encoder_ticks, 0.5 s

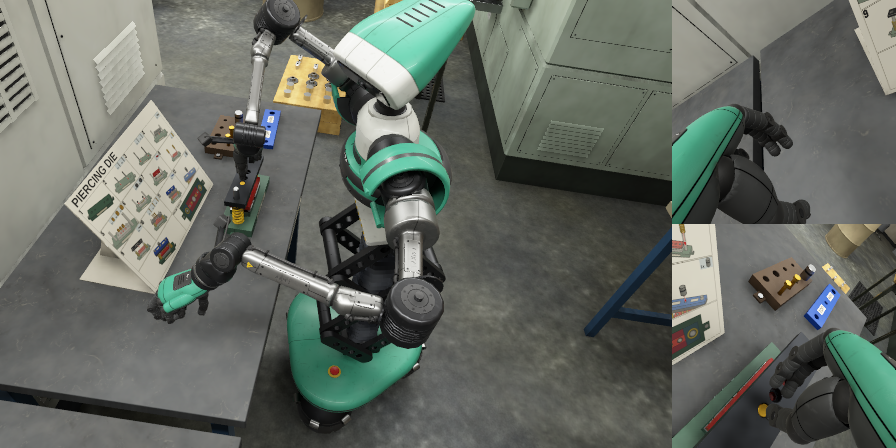R joints 131 14 -121 111 -70 97 -9, 382 -86 1001, 2 0 -100, 2 -100 0, 13, tips 15 32 124, 24 61 126, 6 59 125, -10 42 56, -22 42 51. L joints 73 83 -64 113 69 -62 34, 504 356 1003, 0 0 -100, -100 1 0, 54, tips 15 -12 124, 24 -81 126, 6 -82 126, -10 -40 66, -21 -39 59. Torso joints 270. Base. Camera 368 946 1849, -18 -69 -70, -98 15 11
3533,2210,670,3314,1252,3152,1945,13,15,32,124,24,61,126,6,59,125,-10,42,56,-22,42,51,2876,2994,1315,3338,2837,1345,2431,54,15,-12,124,24,-81,126,6,-82,126,-10,-40,66,-21,-39,59,270,0,0,2048

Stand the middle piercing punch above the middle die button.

3608,2463,550,3494,1004,3104,1693,38,15,20,124,24,73,126,6,74,125,-10,41,65,-22,39,59,2877,2994,1315,3338,2838,1345,2431,54,15,-11,125,24,-81,126,6,-82,126,-10,-40,66,-21,-39,59,270,0,0,2048
